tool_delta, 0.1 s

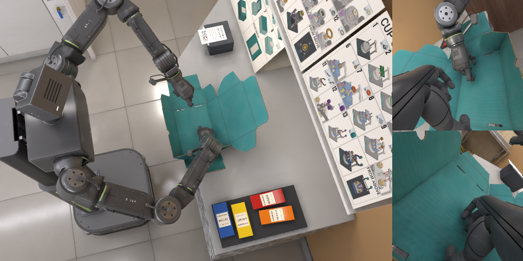R 11 1535 524, 2 100 -6, -20 6 98, 31, tips 12 9 91, 13 68 89, 5 37 62, -8 33 56, -18 33 50. L -65 1416 656, 1 100 -5, -73 4 68, 32, tips 13 -9 91, 13 -70 92, 5 -37 63, -8 -34 56, -18 -33 50. Base. Camera 1534, -1 94 35, 100 1 0

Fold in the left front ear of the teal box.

R502499514501501500501t501500500i499502504m500500500r500500500l500500500 L501516500509504480499t500501500m500500500r500500500l500500500 B500500500
